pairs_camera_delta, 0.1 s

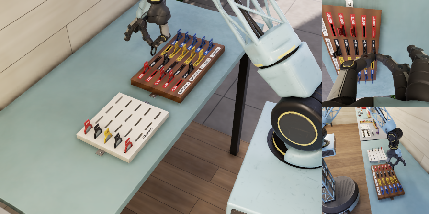R -28 -242 1526, -4 69 72, -85 -41 34, 0, tips 0 -11 175, 30 95 176, 0 10 177, -30 97 176. Camera 996, -4 -73 -69

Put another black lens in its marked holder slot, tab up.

position x=+12 y=+4 z=+26 rotation rx=+0.4 ry=-0.1 rz=+0.1 thumb thumb_x=+0 thumb_y=+9 thumb_z=-4 index index_x=+0 index_y=+0 index_z=+0 middle middle_x=+0 middle_y=-14 middle_z=-6 ring ring_x=+0 ring_y=+0 ring_z=+0
